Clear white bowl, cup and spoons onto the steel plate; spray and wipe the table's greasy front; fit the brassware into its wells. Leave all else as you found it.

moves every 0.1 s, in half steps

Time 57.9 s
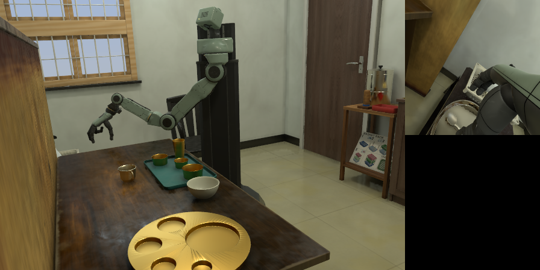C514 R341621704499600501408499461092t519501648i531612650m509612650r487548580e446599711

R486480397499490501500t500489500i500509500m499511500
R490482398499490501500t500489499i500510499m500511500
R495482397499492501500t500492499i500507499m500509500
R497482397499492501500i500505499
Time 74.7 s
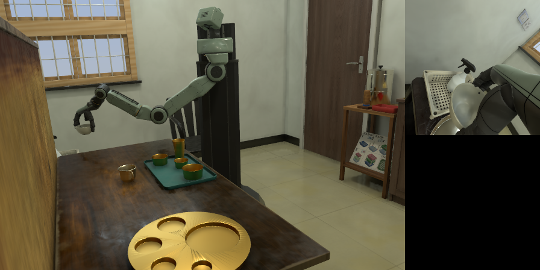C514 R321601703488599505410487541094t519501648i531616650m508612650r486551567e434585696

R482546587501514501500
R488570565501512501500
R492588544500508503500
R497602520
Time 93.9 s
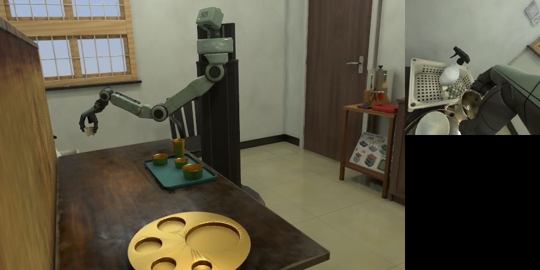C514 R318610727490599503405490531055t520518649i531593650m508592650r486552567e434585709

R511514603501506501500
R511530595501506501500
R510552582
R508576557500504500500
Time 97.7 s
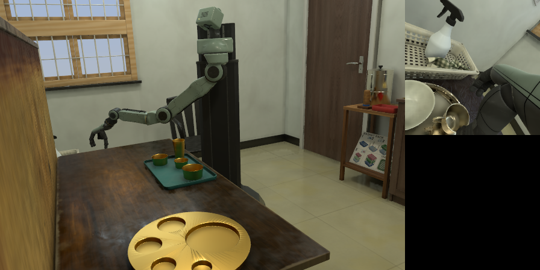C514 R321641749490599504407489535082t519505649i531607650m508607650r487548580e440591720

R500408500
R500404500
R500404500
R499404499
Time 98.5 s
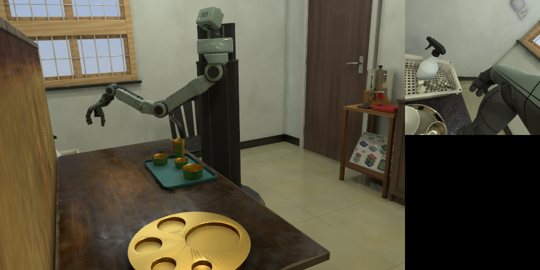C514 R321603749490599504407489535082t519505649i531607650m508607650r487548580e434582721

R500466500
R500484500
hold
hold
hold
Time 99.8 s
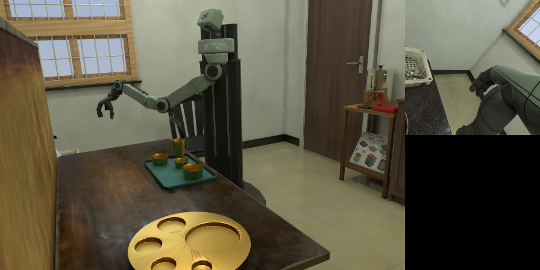C514 R328600789490599505411489545082t519505649i531607650m508607650r487548580e436580747

B448502460
R502500504 B444502458
B441502456
B439503454
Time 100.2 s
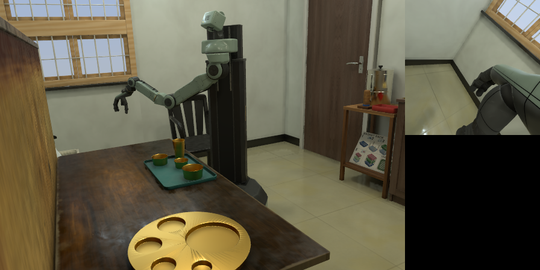C514 R344600840491599506418489556082t519505649i531607650m508607650r487548580e445580782

B439503453
B440503455
B441503457
B444502458
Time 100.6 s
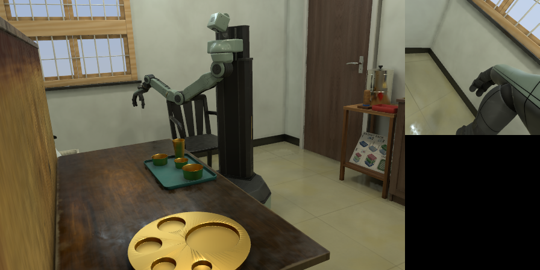C514 R367600891492599507427489567082t519505649i531607650m508607650r487548580e459580819

B448502461
B453502464
B458502468
B465501474
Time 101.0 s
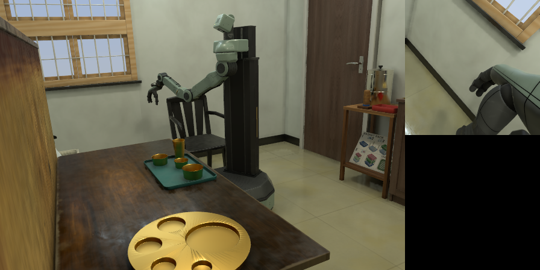C514 R390600927493599508435489575082t519505649i531607650m508607650r487548580e474580847

B472501480
R497498495 B479501485
R497500495 B488501491
B496501496
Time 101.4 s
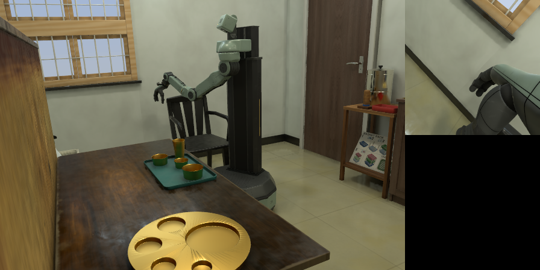C514 R399600939493599508438489577082t519505649i531607650m508607650r487548580e482580858

B504501492
B512500482
R502498501 B520500469
B526499458
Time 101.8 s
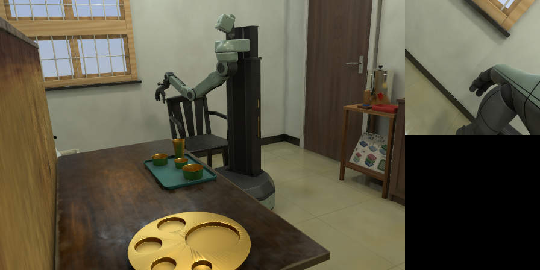C514 R403600943494599509442489581082t519505649i531607650m508607650r487548580e481580858

R500500500 B532499449
R502500502 B536498443
R500500500 B539498439
B541498437
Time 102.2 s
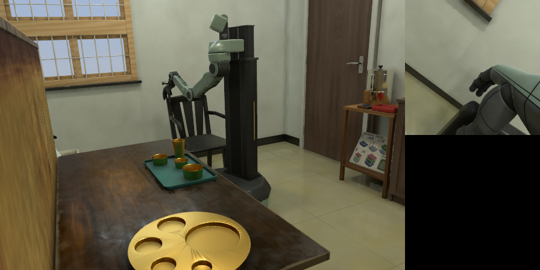C514 R417600955495599510457489590082t519505649i531607650m508607650r487548580e480580858

R500500500 B541498437
B539498439
B536498444
B532498451
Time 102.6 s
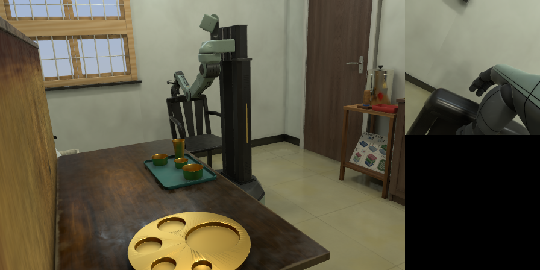C514 R434600965497599510473489596082t519505649i531607650m508607650r487548580e478580858

B526499460
R500500498 B519499471
B512499482
R500500500 B505499493
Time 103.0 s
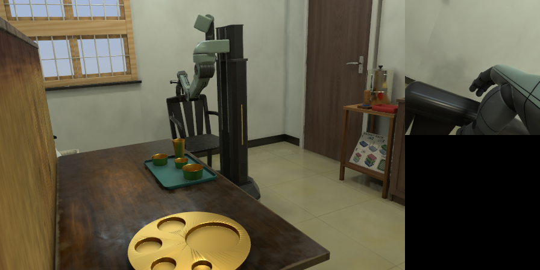C514 R441600968498599511481489598082t519505649i531607650m508607650r487548580e477580858

R498500498
B501499500
B503499498
B504499495
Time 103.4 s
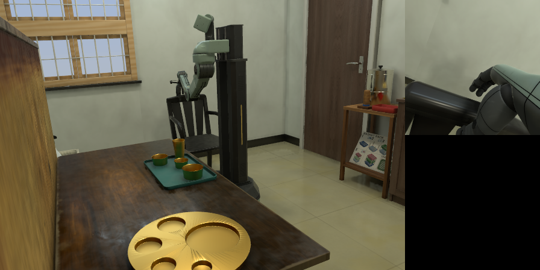C514 R441600968498599511482489598082t519505649i531607650m508607650r487548580e476580858

B504499494
B505499492
B506499491
B507499490
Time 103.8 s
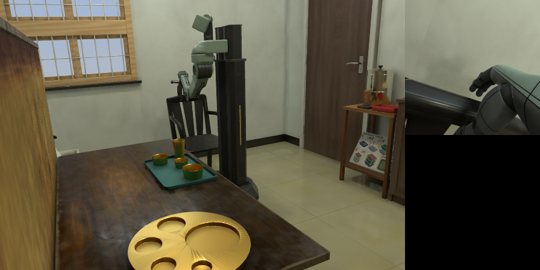C514 R444600969498599511484489598082t519505649i531607650m508607650r487548580e476580858

B508499489
R500498500 B509499488
B509499488
B509499487
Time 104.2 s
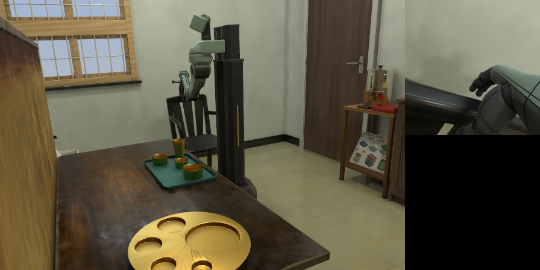C514 R448600971499599511488489599082t519505649i531607650m508607650r487548580e476580858

R500500500 B510499486
B510499486
B510499486
B511499486
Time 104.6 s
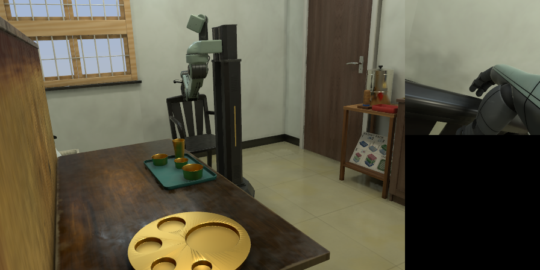C514 R453600972499599511493489599082t519505649i531607650m508607650r487548580e475580858

B511499485
B510499486
B510499486
B510499486
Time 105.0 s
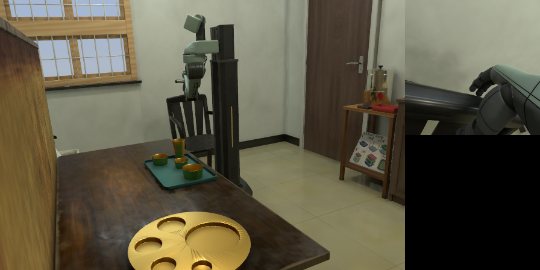C514 R458600973500599511498489599082t519505649i531607650m508607650r487548580e475580859

B509499487
B508499488
B508499488
B508499488
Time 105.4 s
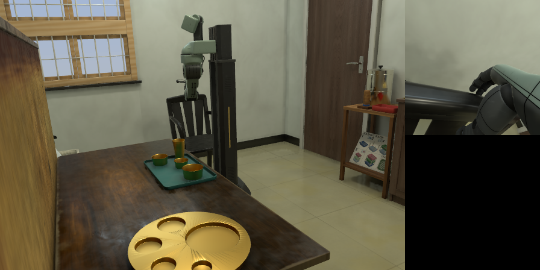C514 R462600974500599511502489599082t519505649i531607650m508607650r487548580e474580859

B507499490
B506499491
B505499492
B504499493
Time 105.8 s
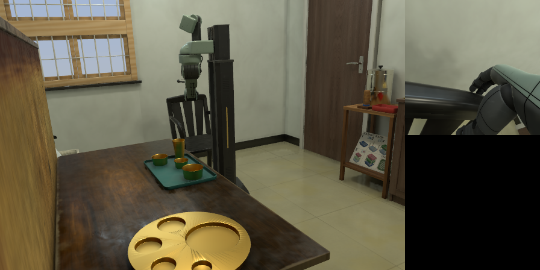C514 R464600974500599511504489599082t519505649i531607650m508607650r487548580e474580859

B503499495
B502499496
B501499497
hold
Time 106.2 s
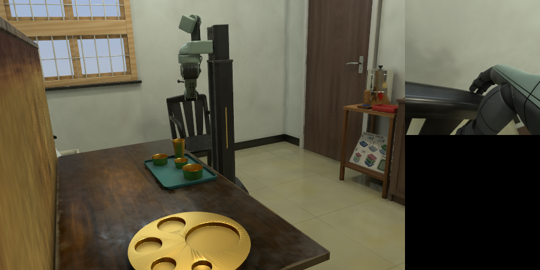C514 R465600974500599511505489599082t519505649i531607650m508607650r487548580e474580859

B501499497
B502499496
B503499496
B503499495
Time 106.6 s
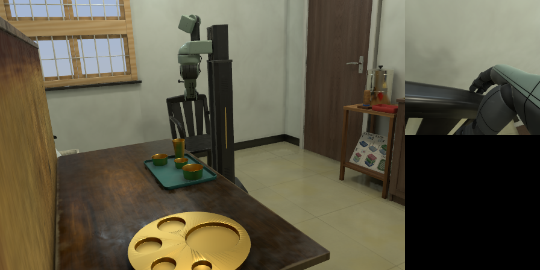C514 R467600975500599511506489599082t519505649i531607650m508607650r487548580e474580859

B504499495
B505499494
B505499494
B504499495
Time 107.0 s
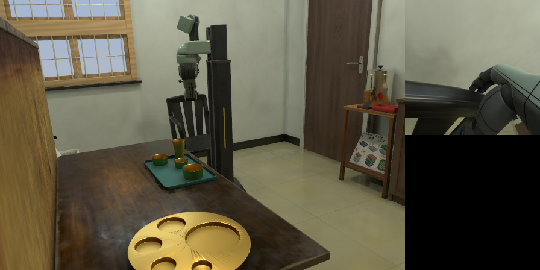C514 R469600975501599511508489599082t519505649i531607650m508607650r487548580e474580859

B504499494
B504499494
B504499495
B503499496
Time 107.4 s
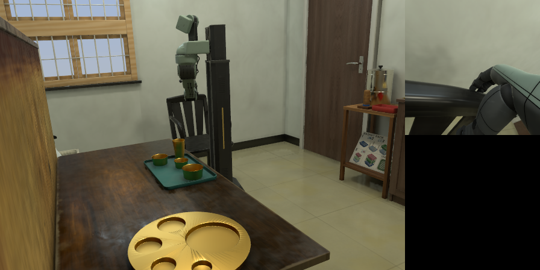C514 R471600975501599511510489599082t519505649i531607650m508607650r487548580e473580859

B502499497
hold
hold
B500500500
hold
